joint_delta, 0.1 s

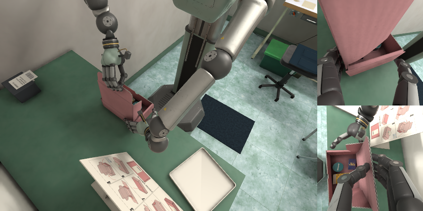R joints 81 39 -86 107 -49 -16 143, 603 -9 1029, 40 52 -75, 89 -4 45, 0, tips 0 -8 144, 23 9 147, 0 7 147, -23 6 146. L joints 71 9 -124 27 -45 77 109, 571 78 833, -39 -73 -56, -91 39 13, 126, tips 0 74 145, 23 -72 147, 0 -72 147, -23 -72 147. Torso joints 796. Base. Camera 867 364 1577, -46 -30 -84, -63 78 7

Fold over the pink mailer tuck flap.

R445546458600665323357500t500520489i500485493m500486494r500492496 L501495488493509511506500t500500499i500500500m500500500 T499 B500500500
